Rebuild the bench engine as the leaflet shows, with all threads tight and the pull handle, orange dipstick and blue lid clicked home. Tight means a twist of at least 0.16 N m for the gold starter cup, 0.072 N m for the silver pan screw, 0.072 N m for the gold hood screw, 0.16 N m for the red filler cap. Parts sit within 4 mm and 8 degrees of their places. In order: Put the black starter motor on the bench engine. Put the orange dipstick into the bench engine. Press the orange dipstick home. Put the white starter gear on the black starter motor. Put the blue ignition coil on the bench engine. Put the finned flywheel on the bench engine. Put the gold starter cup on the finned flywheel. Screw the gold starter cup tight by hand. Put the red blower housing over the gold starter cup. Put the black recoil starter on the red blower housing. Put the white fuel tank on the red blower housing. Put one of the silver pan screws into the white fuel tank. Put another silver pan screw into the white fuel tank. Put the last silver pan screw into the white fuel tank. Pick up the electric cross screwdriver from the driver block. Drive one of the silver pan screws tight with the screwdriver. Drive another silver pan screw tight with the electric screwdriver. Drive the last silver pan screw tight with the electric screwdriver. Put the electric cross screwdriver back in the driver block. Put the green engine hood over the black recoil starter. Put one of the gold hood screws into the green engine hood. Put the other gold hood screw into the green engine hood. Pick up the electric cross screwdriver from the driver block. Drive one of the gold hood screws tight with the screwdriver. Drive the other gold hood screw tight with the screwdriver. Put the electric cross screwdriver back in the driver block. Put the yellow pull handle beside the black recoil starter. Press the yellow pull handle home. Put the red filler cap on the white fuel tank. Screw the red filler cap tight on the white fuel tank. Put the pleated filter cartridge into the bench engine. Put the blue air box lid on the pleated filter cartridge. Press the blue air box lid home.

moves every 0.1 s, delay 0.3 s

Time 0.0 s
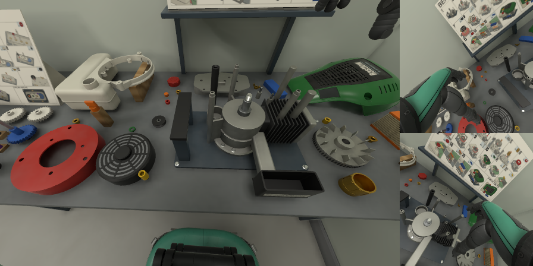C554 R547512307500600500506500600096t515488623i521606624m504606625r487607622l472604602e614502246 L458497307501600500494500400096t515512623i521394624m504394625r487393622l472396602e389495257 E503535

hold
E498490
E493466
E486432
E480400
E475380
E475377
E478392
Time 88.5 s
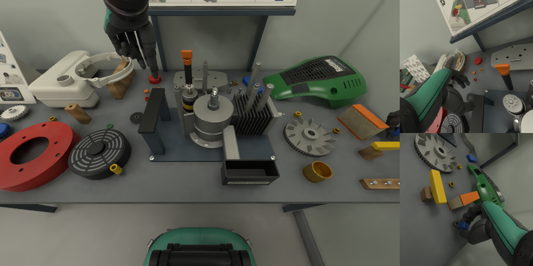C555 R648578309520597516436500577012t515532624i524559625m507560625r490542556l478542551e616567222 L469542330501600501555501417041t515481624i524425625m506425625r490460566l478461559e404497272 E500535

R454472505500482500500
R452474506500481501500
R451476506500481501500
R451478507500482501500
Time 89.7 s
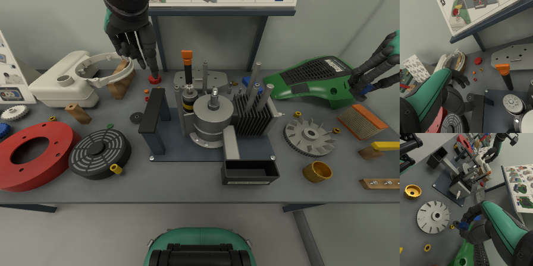C555 R592546317506597525401501516012t516532624i524559625m507560625r490542556l478542551e623546236 L469542330501600501555501417041t515481624i524425625m506425625r490460566l478461559e404497272 E500535

R449485509501482501500e482489535
R449486509500482501500e480486535
R448487509500482501500e477486535
R448488510500482501500e474485534
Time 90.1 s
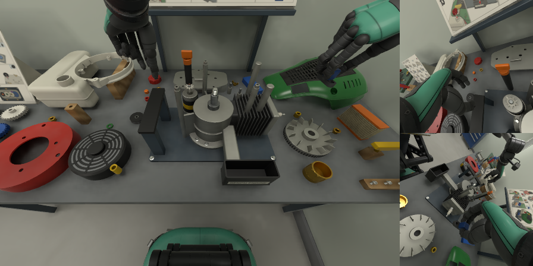C555 R573540321499597526400501493012t516532624i524559625m507560625r490542556l478542551e616545254 L469543330501600501555501417041t515481624i524425625m506425625r490460566l478461559e404497272 E500535

R448489510500482501500e471484532
R448491509501482501500e467486531
R447496508501482501500e467486527
R450503508500483500500e467489523
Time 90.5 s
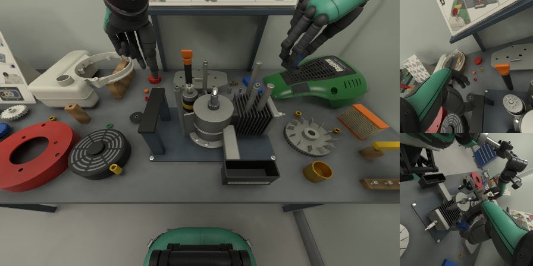C555 R550534325492597524406501466012t516532624i524559625m507560625r490542556l478542551e606539269 L469542330501600501555501417041t515481624i524425625m506425625r490460566l478461559e404497272 E500535

R467517504500487500500e480501513
R486530500501491501500
R498529499
R501519499
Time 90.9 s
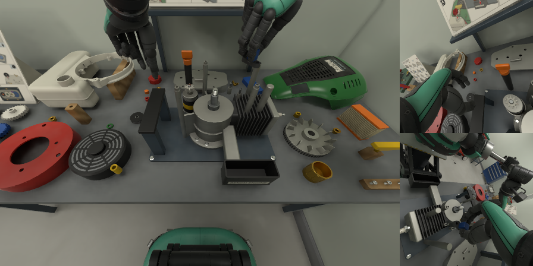C555 R526534329485597521419501441012t516532624i524559625m507560625r490542556l478542551e592533281 L469542330501600501555501417041t515481624i524425625m506425625r490460566l478461559e404497272 E500535

R500508499500500500500
R500502500
hold
hold
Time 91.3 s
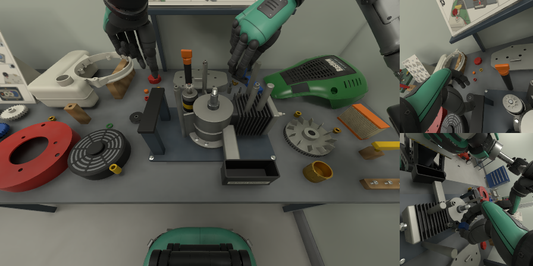C555 R524544329483596521423500436012t516532624i524559625m507560625r490542556l478542551e591538281 L469542330501600501555501417041t515481624i524425625m506425625r490460566l478461559e404497272 E500535

hold
R500499499
hold
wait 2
R500498499 L500498499
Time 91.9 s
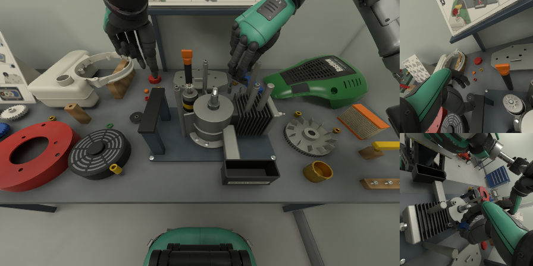C555 R524544329484597520423500436012t516532624i524559625m507560625r490542556l478542551e591538281 L469542330501600501555501417041t515481624i524425625m506425625r490460566l478461559e404497272 E500535

R500494499e496497499 L500494499e499501501
R500488499e493494498 L500488499e499501502
R500483498501500500500e492488497 L500484498501500500500e500497501
R500481498e492484496 L500482498e500493500
R500477499e492479495 L500478499e501488498
R500474499e491477495 L500475499e502487498
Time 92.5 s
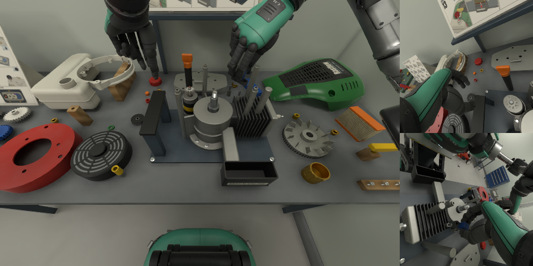C554 R524544330483596521423500436012t516532624i524559625m507560625r490542556l478542551e590540282 L469542331501600501555501417041t515481624i524425625m506425625r490460566l478461559e404500273 E500536

R500473499e490476496 L500473499e503487498
R499476499e492476495 L500476499e503485497
R500479500501500500500e494477494 L500479500e502484496
R500480500e494477494 L500480500e502483496
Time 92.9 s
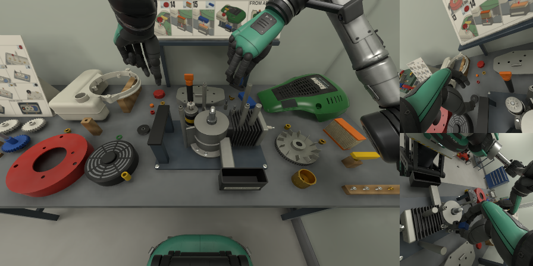C551 R524546335484596521423501437012t516532624i524559625m507560625r490542556l478542551e586543285 L469544336501600502555501417041t515481624i524425625m506425625r490460566l478461559e404507278 E500535

R500479500e493476494 L500479500e502483495
R500478500e493474494 L500479499e502482495
R500476499e493473495 L500477500e503482495
R500477499e494474495 L500478500e503482496
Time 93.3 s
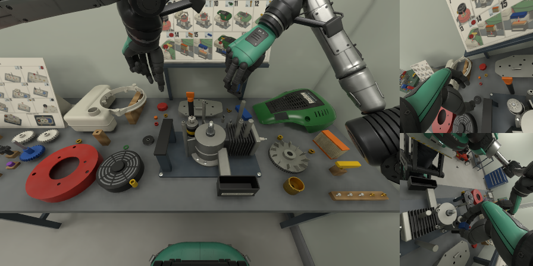C548 R524548340483596522423501436012t516532624i524559625m507560625r490542556l478542551e583545288 L469546341501600502555501417041t515481624i524425625m506425625r490460566l478461559e406512282 E500535

R500478500e494475495 L500478500e503482496
R500478500e493475496 L500478500e503483496
R500479500e494474495 L500479500e502483496
R500477500e494473496 L500478500e503482496
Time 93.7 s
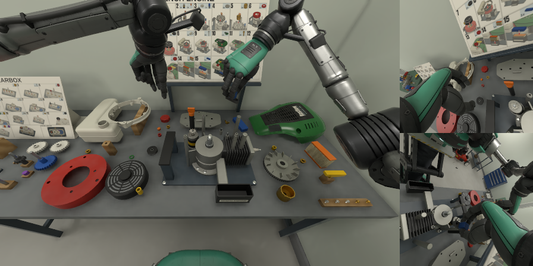C545 R524550345483596522423501436012t516532624i524559625m507560625r490542556l478542551e581545291 L469548346501600502555501417041t515481624i524425625m506425625r490460566l478461559e407515285 E500535

R500478500e494474496 L500478500e503482496
R500477500e493474496 L500477500e503482497
R500478500t503516495m499492496r500501500e493474496 L500478500e503483497
R500478500e494474497 L500479500e503483497
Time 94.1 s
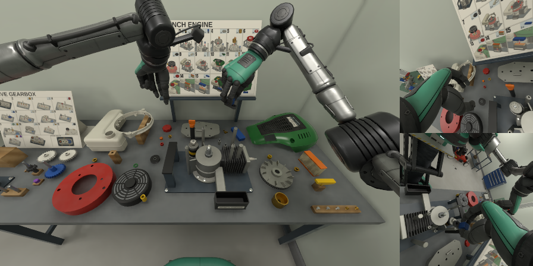C542 R524553350483596522423501436012t516532624i524559625m507560625r490542556l478542551e578547294 L469551352501600502555501417041t515481624i524425625m506425625r490460566l478461559e408521289 E500535

R500478500e494474497 L500478499e503483497
R500477500500500500500e494474497 L500478500e503483498
R500477500e494474497 L500477500e503483498
R500477500e494474498 L500478500e504484498
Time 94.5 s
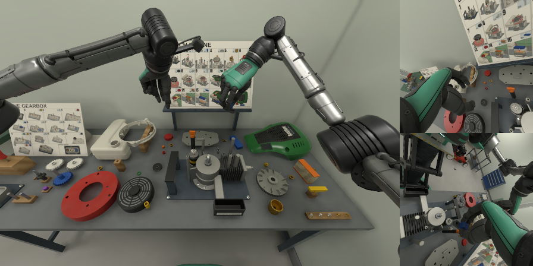C540 R524555355483596522423501436012t516532624i524559625m507559625r490543556l478542551e575547296 L469553356501600502555501416041t515481624i524425625m506425625r490460566l478461559e410524292 E500535

R500477500499500500500e494474498 L500477500e504485499
R500479500e494476498 L500479500e504487499
R500481500e495479498 L500482500e503488499
R500484500e496482498 L500485500e503490500
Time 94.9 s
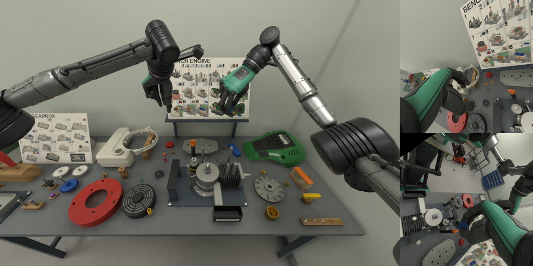C539 R524556358483596521423501436012t517532624i524559625m506559625r490543556l478542551e573546298 L469554359501600502555501416041t515481624i524425625m506425625r490460566l478461559e411527294 E500535

R500488500t501516495e496487498 L500489500e504495500
R500493500e496493499 L500493500499500500500e504502501
Re497499500 Le504506501
hold
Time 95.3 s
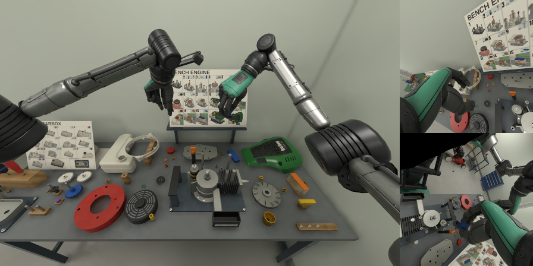C537 R525558360483596520423500436012t517532624i524559625m506559625r490543556l478542551e571547299 L469556361501600502555501416041t515481624i524425625m506425625r490460566l478461559e412532296 E500535

hold
hold
Rt500516495m499493498
R500498499500501500500
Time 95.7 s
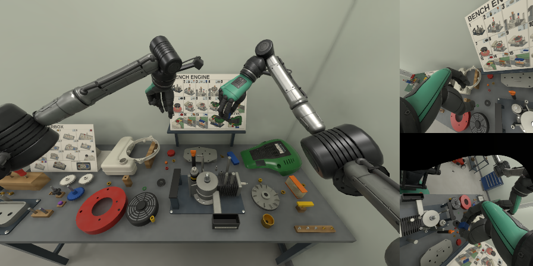C537 R525560361483596520423500436012t516532624i524559625m506559625r490543556l478542551e570550300 L469558362501600501555500416041t515481624i524425625m506425625r490460566l478461559e413538297 E500535

R500501499500504500500e507502498
R500505499500509500500e515505496
R499509498500514500500e522510492
R499511497500517500500e523513490
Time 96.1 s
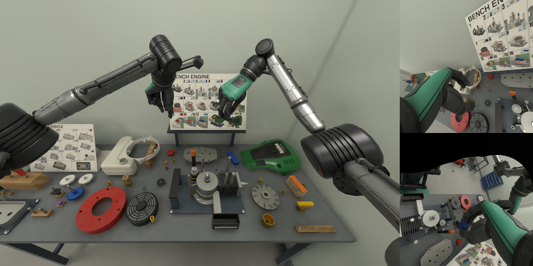C537 R524560361483596520423500437012t516532624i524559625m506560625r490543556l478542551e570550300 L469558362501600501555500416041t515481624i524425625m506425625r490460566l478461559e413537297 E500535

R499511497500519500500
R499511498500520500500
R498512498500519500500
R498512498500519500500
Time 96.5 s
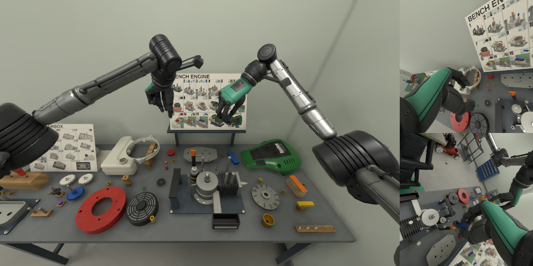C537 R524563360488597523412501452012t516532624i524559625m506560626r490543556l478542551e578553296 L469558362501600501555500416041t515481624i524425625m506425625r490460566l478461559e413537297 E500535

R499512498500519501500
R499512498500519501500
R499512499501519500500
R499512499501520500500
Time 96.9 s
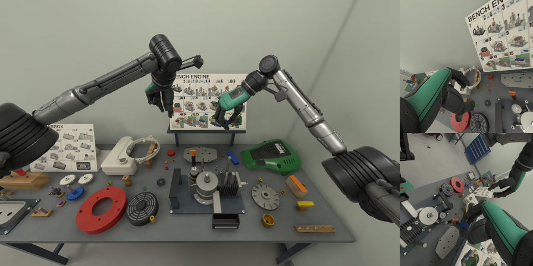C537 R524568360494597525403501475012t516532624i524559625m506560626r490543556l478542551e584560292 L469557362501600501555500416041t515481624i524425625m506425625r490460566l478461559e413537297 E500535

R498512499500520500500
R498512499500519500500
R499512499500519500500
R499512500500519500500
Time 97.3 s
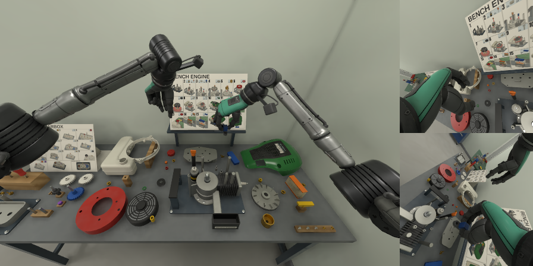C537 R524574360502596526400500508012t516532624i524559625m506560626r490543556l478542551e588566287 L469557362501600501555500416041t515481624i524425625m506425625r490460566l478461559e413537297 E500535

R499512500500519500500
R499512500500519500500
R499512500500519500500
R499512500501519500500
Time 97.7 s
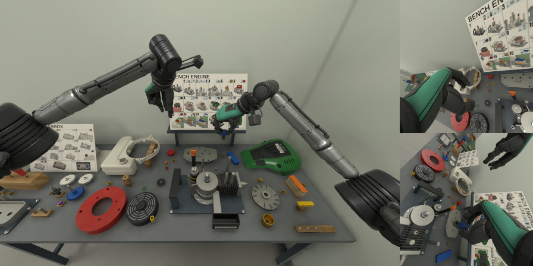C537 R524580359509597524406500535012t516532624i524559625m506560626r490543556l478542551e590569284 L469557362501600501555500416041t515481624i524425625m506425625r490460566l478461559e413537297 E500535

R499512500501520500500
R499512500500520500500
R499512500500519500500
R499513500500519499500
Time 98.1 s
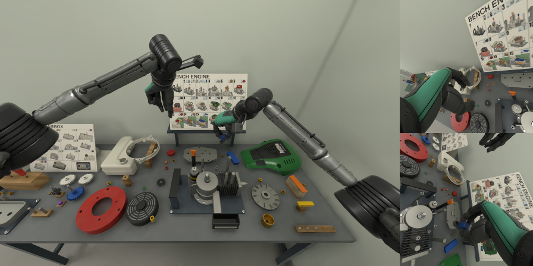C537 R524585360516597521420500560012t516532624i524559625m506560626r490543556l478542551e590572282 L469557362501600501555500416041t515481624i524425625m506425625r490460566l478461559e413537297 E500535

R499512501500519499500
R499512501500519500500
R499512501500519500500
R500512501500520500500
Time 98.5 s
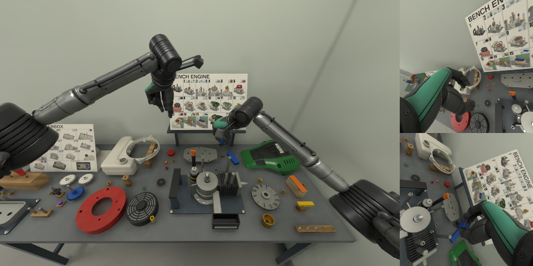C537 R524590360520597516438500578012t516532624i524559625m506560626r490543556l478542551e588575282 L469557362501600501555500416041t515481624i524425625m506425625r490460566l478461559e413537297 E500535

R500512501500520500500
R500512501500519500500e488503504
R499512501500519499500e487502505
R500512501501519499500
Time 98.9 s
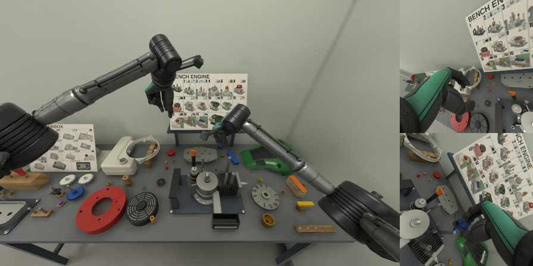C537 R523597360524597508466500594012t516532624i524559625m506560626r490543556l478542551e583578283 L469557362501600501555500416041t515481624i524425625m506425625r490460566l478461559e413537297 E500535

R500512501501519500500
R500513501500519500500
R500512502500520500500t500515495m500492496
R500512501500519499500
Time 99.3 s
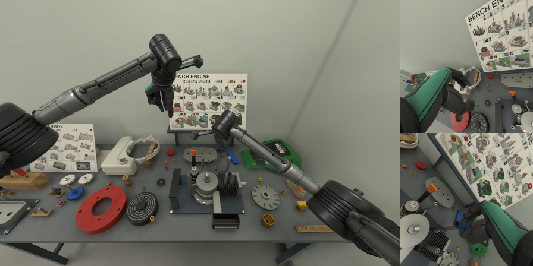C537 R523601360526597502490501600012t516532624i524559625m506560626r490543556l478542551e577580284 L469557362501600501555500416041t515481624i524425625m506425625r490460566l478461559e413537297 E500535

R500512501500519499500
R500512501500519500500
R501512502500519500500
R501512501500519500500
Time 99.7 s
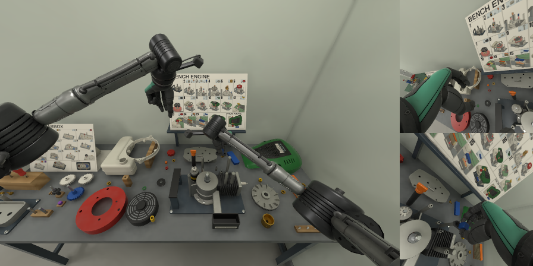C537 R524608361525597494522500597012t515532624i524559625m506559625r490543556l478542551e570582286 L469557362501600501555500416041t515481624i524425625m506425625r490460566l478461559e413537297 E500535

R501512501500520500500
R501512501500519500500
R501512501501519500500
R501514500501518499500
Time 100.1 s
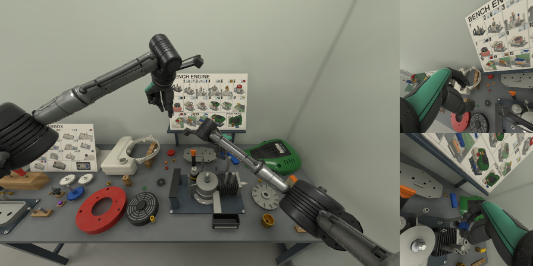C537 R524613361522597487549501587012t515532624i524559625m506559625r490543556l478542551e562582287 L469557362501600501555500416041t515481624i524425625m506425625r490460566l478461559e413537297 E500535

R501520500500514500500
R501523500500509500500
R501522499500504500500
R500516500
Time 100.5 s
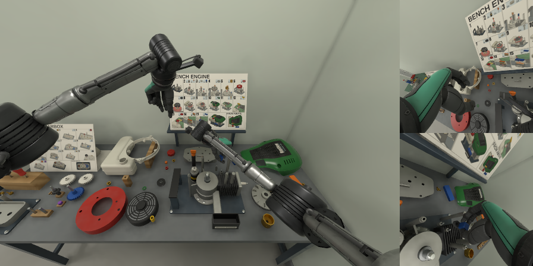C537 R524619361518597482571500570012t515532624i524559625m506559625r490543556l478542551e554582288 L469557362501600501555500416041t515481624i524425625m506425625r490460566l478461559e413537297 E500535

R500508500500500500500e501499501
hold
hold
hold
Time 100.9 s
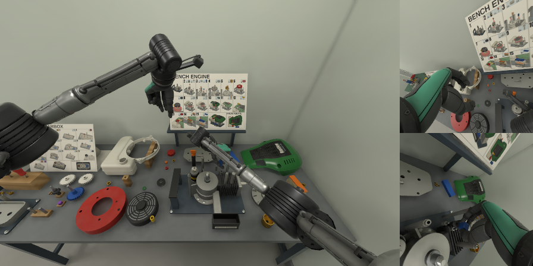C537 R524627361516597480577500564012t515532624i524559625m506559625r490543556l478542551e550583287 L469557362501600501555500416041t515481624i524425625m506425625r490460566l478461559e413537297 E500535

hold
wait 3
R500501501
R499504502500501500500
R499505502
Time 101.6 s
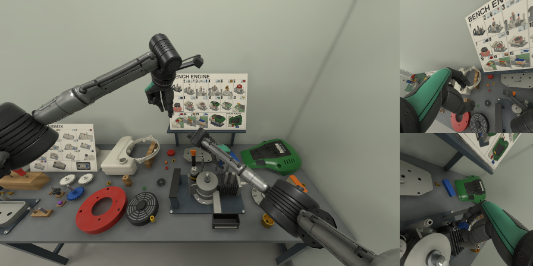C537 R524629361516597480577500564012t515532624i524559625m506559625r490543556l478542551e551582287 L469557362501600501555500416041t515481624i524425625m506425625r490460566l478461559e413537297 E500535

R499505502499501501500
R500505501
R500505501
R500505500
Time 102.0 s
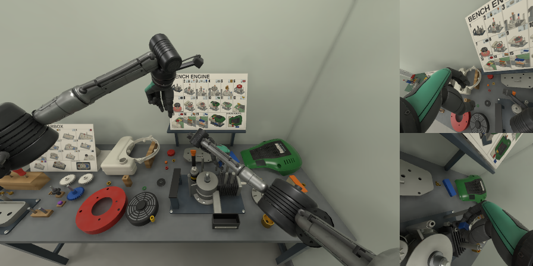C537 R524630362516597480577500563012t515532624i524559625m506559625r490543556l478542551e549582287 L469557362501600501555500416041t515481624i524425625m506425625r490460566l478461559e413537297 E500535

R500505500
R500505500
R500505500
R500505499
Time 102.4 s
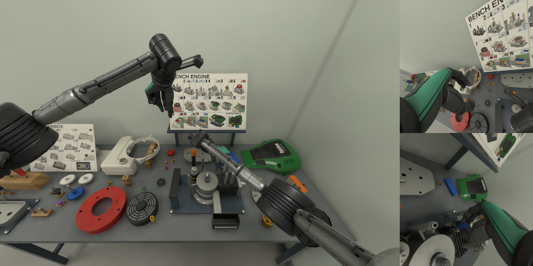C537 R524633362515596479578502563012t515532624i524559625m506559625r490543556l478542551e548582287 L469557362501600501555500416041t515481624i524425625m506425625r490460566l478461559e413537297 E500535

R500505499
R500505500
R500505500
R500503500
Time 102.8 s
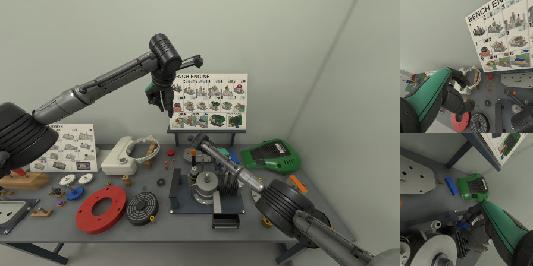C537 R524635362515597479578502563012t515532624i524559625m506559625r490543556l478542551e548582287 L469557362501600501555500416041t515481624i524425625m506425625r490460566l478461559e413537297 E500535

hold
R500500500
hold
Rt500513496i499494498m500493497
Rt500506499i500497500m500497499
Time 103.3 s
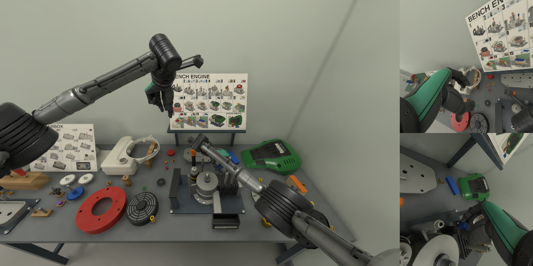C537 R524637362515597479578502563012t515532624i524559625m506559625r490543556l478542551e547582287 L469557362501600501555500416041t515481624i524425625m506425625r490460566l478461559e413537297 E500535

Rt500499500i500501500m500501500
Rt500499500
Rt500499500i500502500m500502500
Rt500498500i500503500m500502500
Rt500496500i500505500m500505500
R500494500t500494500i500507500m500507500r500498503l500499501
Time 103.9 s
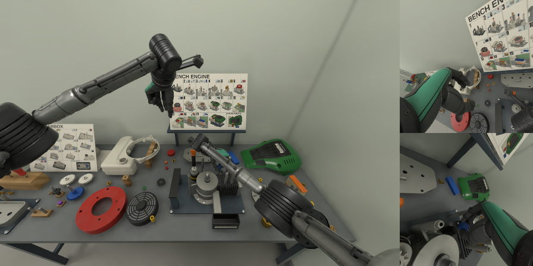C537 R524637362515597479578502563016t515530624i524560625m506561625r490543556l478542551e547582287 L469557362501600501555500416041t515481624i524425625m506425625r490460566l478461559e413537297 E500535

R500487500t500496500m500506500r500498507l501498505
R500478500i500504500r500499505l500498504
R500473499r500500503l501499506
R500476500r500500502
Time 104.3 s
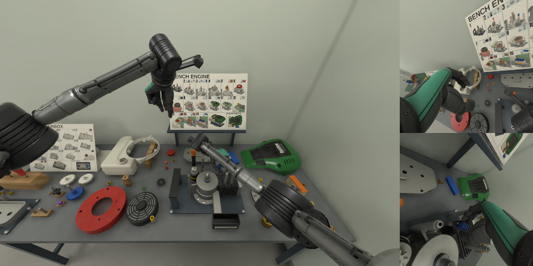C537 R524636362515596479578502563026t515525625i524566625m506567625r490541557l478541551e547582287 L469557362501600501555500416041t515481624i524425625m506425625r490460566l478461559e413537297 E500535

R500484500l501499504
R500492500r500500502l500500502
R500497500r500500502
Rr500500502l500500501
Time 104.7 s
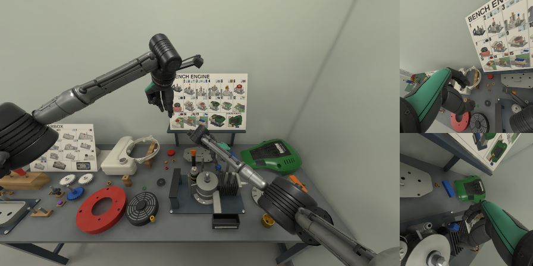C537 R524627362515597479578502563029t515524624i524569625m506569625r490541562l478540557e549581288 L469557362501600501555500416041t515481624i524425625m506425625r490460566l478461559e413537297 E500535

hold
R500499500t500499500i500502500m500502500
R504491499501500500500t500493500i500508500m500508500
R509483498502499501500t500490500i500510500m500511500
R524485495503497503500
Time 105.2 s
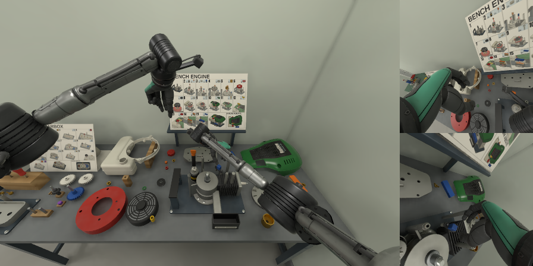C537 R524625362515597479578502563030t515524624i524569625m506569625r490541565l478539560e549581288 L469557362501600501555500416041t515481624i524425625m506425625r490460566l478461559e413537297 E500535

R541494491504496503500m500504500
R550507488505496503500e553516478
R550517488504496504500
R548524488504496504500
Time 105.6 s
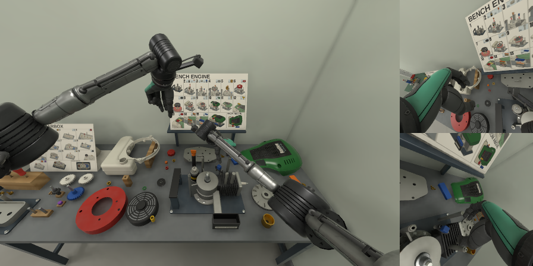C537 R531620361513598483576501565049t515515624i524578625m506579625r490541565l478539560e556582287 L469557362501600501555500416041t515481624i524425625m506425625r490460566l478461559e414537297 E500535

R546527488504496504500
R545529487505496504500
R544530486505496504500
R544531485504496504500
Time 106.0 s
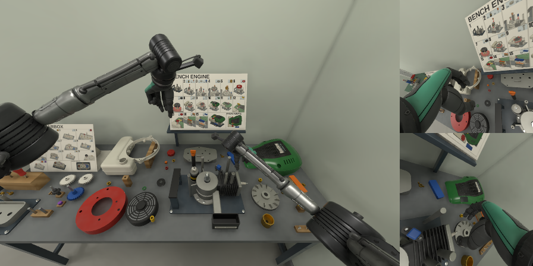C537 R551627356509599490572500570050t515514624i524579625m506580625r490541565l478539560e577589276 L469557362501600501555500416041t515481624i524425625m506425625r490460566l478461559e413537297 E500535

R543532484504496504500e535495465
R539529483504496504500
R533526482
R524518484501499501500
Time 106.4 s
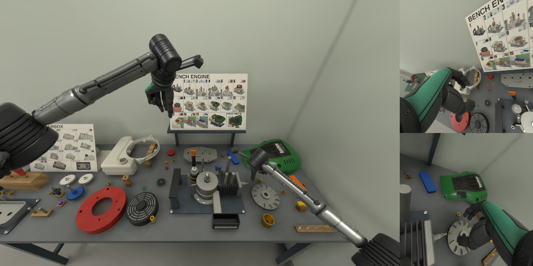C537 R570640351503600497567500574050t515514624i524579625m506580625r490541565l478539560e593591260 L469557362501600501555500416041t515481624i524425625m506425625r490460566l478461559e413537297 E500535

R515511488
R507504494
R502501498
hold
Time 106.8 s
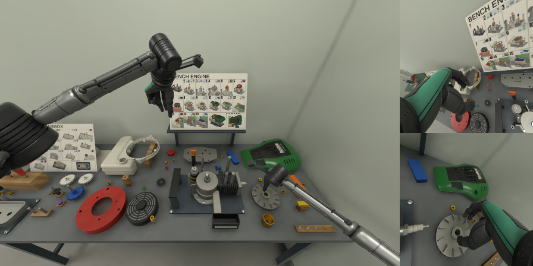C537 R583650344500600500565500576050t515514624i524579625m506580625r490541565l478539560e603588249 L469557362501600501555500416041t515481624i524425625m506425625r490460566l478461559e413537297 E500535

hold
hold
R501509498
R502520497
R502528496500500501500
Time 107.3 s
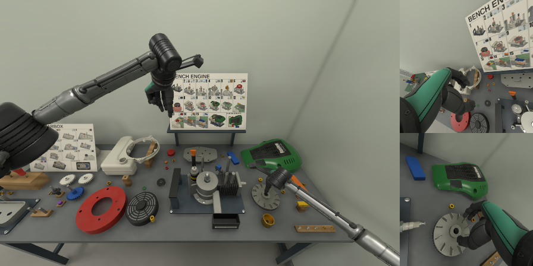C537 R584651343500600500565500576050t515514624i524579625m506580625r490541565l478539560e604588247 L469557362501600501555500416041t515481624i524425625m506425625r490460566l478461559e413537297 E500535

R502530497
R502525498
R500517498500499500500
R500507499
